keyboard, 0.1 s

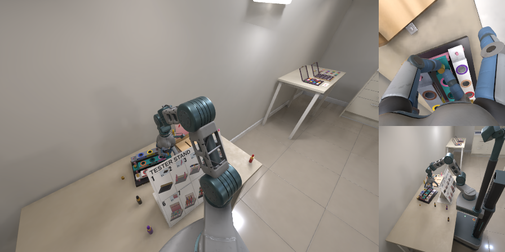R -133 666 558, 0 100 0, -64 0 -77, 10, tips 0 -14 156, 97 0 156, 0 14 156, -97 0 156. Base. Camera 759, 0 63 78, 100 0 0

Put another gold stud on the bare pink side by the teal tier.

> d1 r3 w1 x10
